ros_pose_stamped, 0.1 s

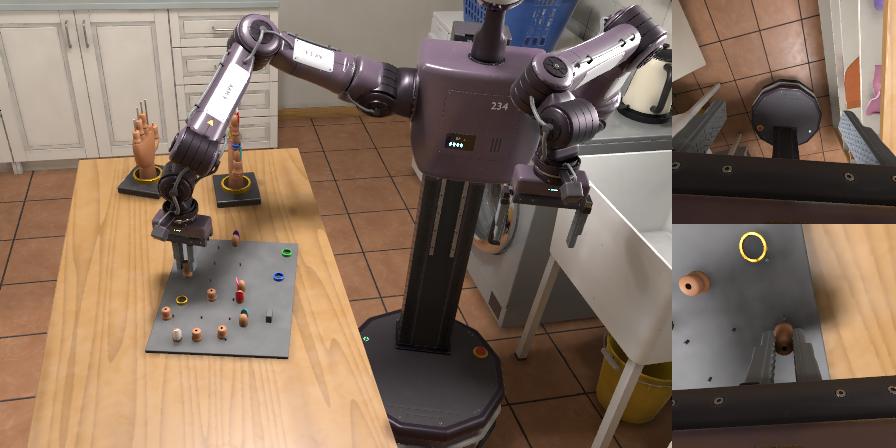R 409 -591 921, 0 0 -100, -8 -100 0, 16. L 538 61 1184, 0 0 -100, 0 -100 0, 110. Base. Camera 1448 -215 1829, -81 -5 -59, -11 99 6
right_pose: {position: {x: 0.4090, y: -0.5915, z: 0.9207}, orientation: {x: -0.999, y: 0.040, z: 0.002, w: 0.002}}
right_gripper: {position: 0.0158}
left_pose: {position: {x: 0.5381, y: 0.0609, z: 1.1842}, orientation: {x: -1.000, y: 0.000, z: 0.001, w: 0.001}}
left_gripper: {position: 0.1100}
base: {forward: 0.0000, left: 0.0000, turn_left: 0.000}

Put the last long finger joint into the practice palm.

right_pose: {position: {x: 0.4078, y: -0.5920, z: 0.9265}, orientation: {x: -0.999, y: 0.040, z: 0.001, w: 0.001}}
right_gripper: {position: 0.0004}
left_pose: {position: {x: 0.5381, y: 0.0608, z: 1.1844}, orientation: {x: -1.000, y: 0.000, z: 0.000, w: 0.001}}
